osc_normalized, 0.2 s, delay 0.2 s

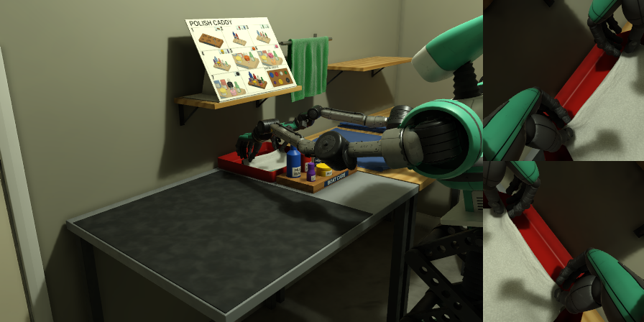R 827 -91 851, 30 1 -95, 88 38 28, 5, tips 15 37 124, 21 57 125, 4 57 125, -12 57 122, -28 58 109. L 827 90 852, 31 0 -95, -88 37 -29, 5, tips 15 -37 124, 21 -57 126, 4 -58 125, -13 -58 121, -28 -57 109. Base. Camera -303 1296 1365, 66 -68 -30, -72 -69 -3

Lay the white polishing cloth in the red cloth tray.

[0.008, -0.001, -0.001, 0.000, 0.000, 0.000, 0.67, -0.001, -0.008, -0.004, 0.000, 0.016, 0.006, 0.000, 0.012, 0.001, 0.000, 0.010, 0.000, 0.006, 0.010, 0.000, 0.008, -0.001, 0.001, 0.000, 0.000, 0.000, 0.69, 0.000, 0.013, -0.001, -0.001, -0.009, 0.000, 0.000, -0.007, 0.001, 0.000, -0.006, 0.000, 0.000, -0.013, 0.000, 0.000, 0.000, 0.000]
